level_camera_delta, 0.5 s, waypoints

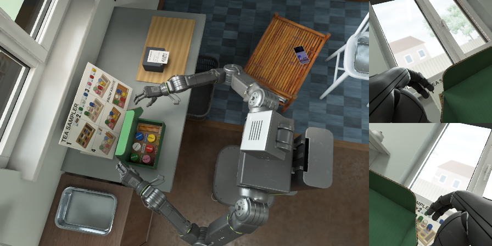R -310 1056 430, -70 61 -36, -65 -76 -2, 53, tips 13 7 104, 20 73 105, 6 72 105, -8 34 52, -18 34 48. L -364 1056 134, -53 62 58, 60 76 -25, 53, tips 13 -8 104, 20 -75 105, 5 -71 106, -8 -35 53, -18 -33 49. Base. Camera 2095, -10 95 30, 99 10 0

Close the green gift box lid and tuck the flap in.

R452508519485496456499t500500500i500499500m500500500r500500502l501499501 L448508500499505454499t500500500i500503500m499500500r500501502l500500501 B500500500
